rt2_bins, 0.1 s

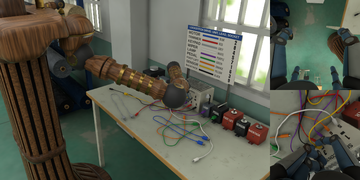R 755 -328 884, 43 -3 -90, 90 -7 43, 0, tips 0 33 124, 14 0 167, -1 -29 69, -14 0 167. L 400 650 1162, 0 0 -100, 67 -74 0, 195, tips 0 110 179, 110 0 179, 0 -110 179, -110 0 179. Base. Camera -351 -1149 1640, 57 69 -45, 77 -64 -2

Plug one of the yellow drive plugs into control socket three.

0 130 128 128 128 128 128 255 128 128 128 128 128 128 128 128 128 128 128 128 128 128 128 128 128 128 0 128 128 128 128 128 128 128 128 128 128 128 128 128 128 128
